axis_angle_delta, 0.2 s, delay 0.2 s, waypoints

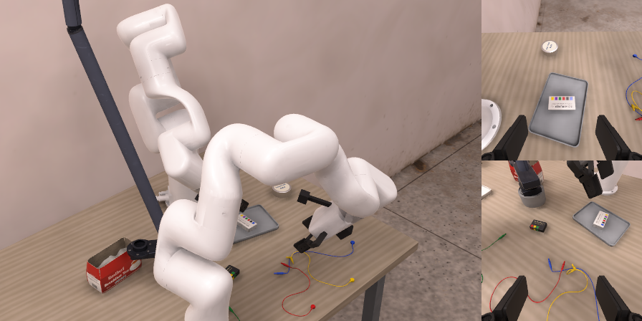R 348 -40 123, -62 31 -72, 44 90 0, 89. L 182 149 124, 56 37 -74, 55 -83 0, 89. Camera -12 -1328 1215, 12 83 -54, 99 -15 -1

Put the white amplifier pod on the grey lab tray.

done
